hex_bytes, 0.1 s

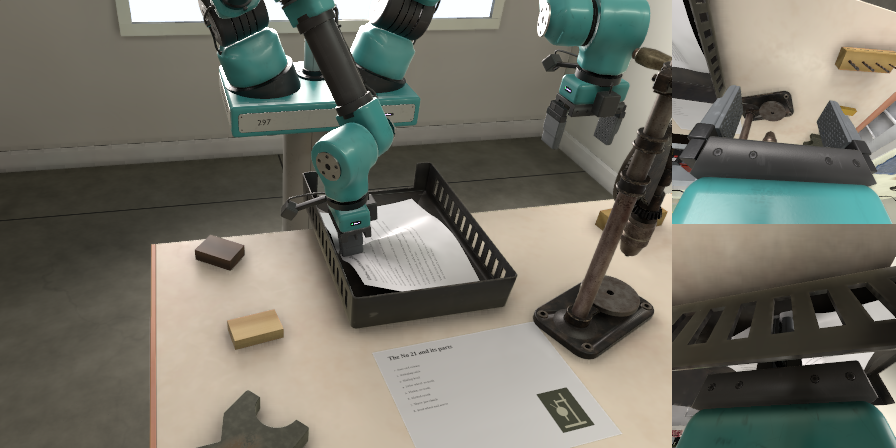R 64 640 835, 14 99 3, -26 1 97, 2. L 440 433 904, 0 100 0, 97 0 26, 94. Camera 660, 3 58 82, 100 -6 0

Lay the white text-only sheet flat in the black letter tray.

801800805800800800F43800800800800800800000
